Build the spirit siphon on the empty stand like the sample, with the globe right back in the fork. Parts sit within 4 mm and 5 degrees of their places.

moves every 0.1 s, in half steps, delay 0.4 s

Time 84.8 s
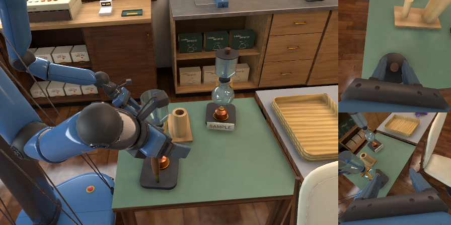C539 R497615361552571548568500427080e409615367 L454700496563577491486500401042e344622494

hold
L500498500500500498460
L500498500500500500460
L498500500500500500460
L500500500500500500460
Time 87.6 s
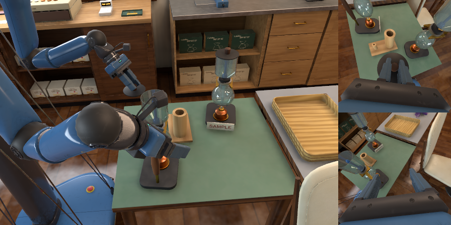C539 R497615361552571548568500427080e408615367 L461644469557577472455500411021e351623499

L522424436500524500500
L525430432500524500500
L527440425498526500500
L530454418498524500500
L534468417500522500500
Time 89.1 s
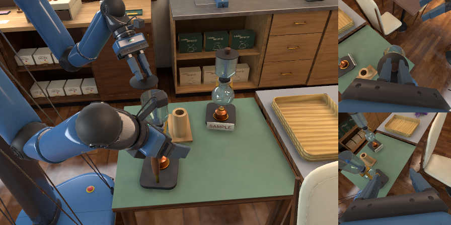C539 R497614361552571548568500427080e408615367 L477609426538576448419500441021e400617481

hold
L500500500
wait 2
L513504483
L527508464
L532512457
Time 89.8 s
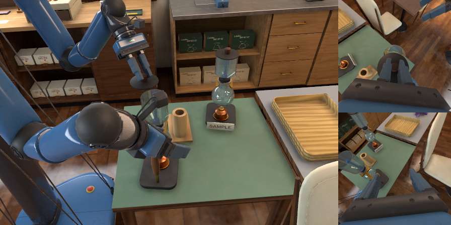C539 R497615361552571548568500427080e409615367 L477609426538576448419500441021e400617481

L528514459
L519518474
L506520491
L500522500
L498520500
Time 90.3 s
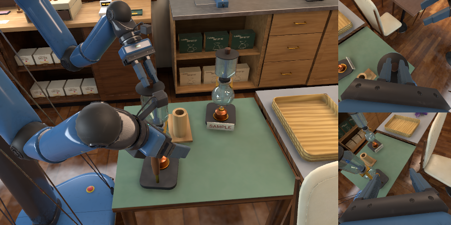C539 R497615361552571548568500427080e408615367 L483611419538577448419500441021e403615478

L498510500
hold
L500500500
hold
L500500500500500500521
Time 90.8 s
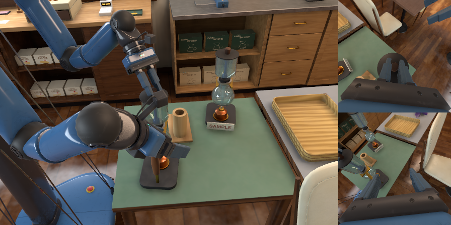C539 R497614361552571548568500427080e409615367 L484617416538576448419500441021e403616478

hold
hold
hold
hold
hold
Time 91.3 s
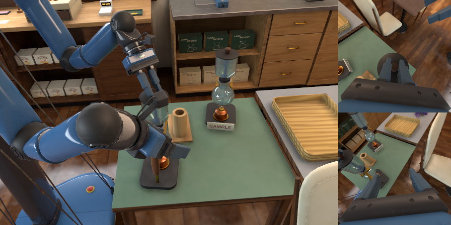C539 R497615361552571548568500427080e409615367 L484617416538576448419500441021e402616478

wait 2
L487476517500500500540
L476452532500500500540
L468440543500500500540
L463436550500500500540
L467444546500500500540
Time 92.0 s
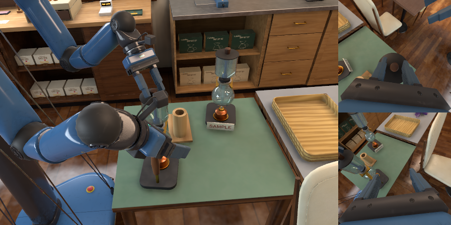C539 R497615361552571548568500427080e409615367 L484617416538576448419500441042e402616478

L473458536502500500537
L486478521
L495492505
hold
L500500500
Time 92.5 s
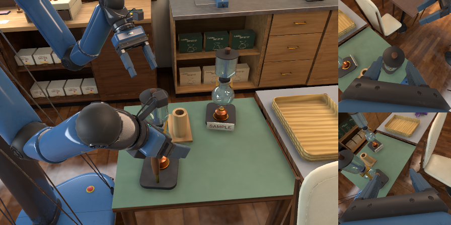C539 R497614361552571548568500427080e409615367 L476602428538576448419500441071e403616480

hold
hold
hold
hold
hold
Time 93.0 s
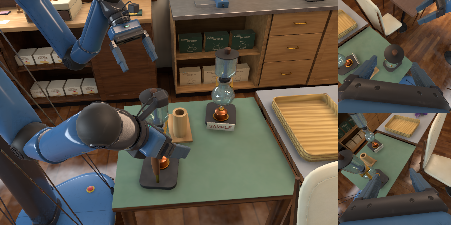C539 R497615361552571548568500427080e409615367 L474599430538577448419501441093e404616481

hold
hold
hold
hold
hold
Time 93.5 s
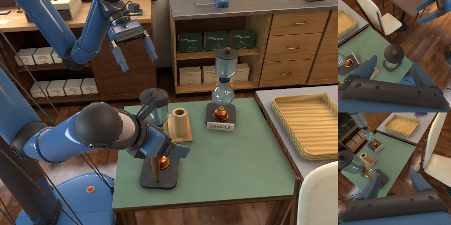C539 R497615361552571548568500427080e409615367 L474599430538577448419501441093e404616481

hold
hold
hold
hold
hold
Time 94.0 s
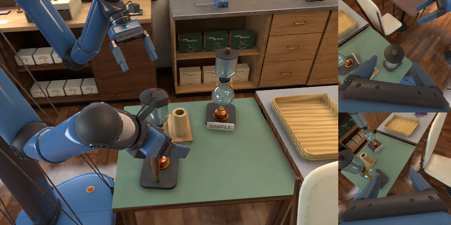C539 R497615361552571548568500427080e409615367 L474600430538577448419501441093e404616481

done
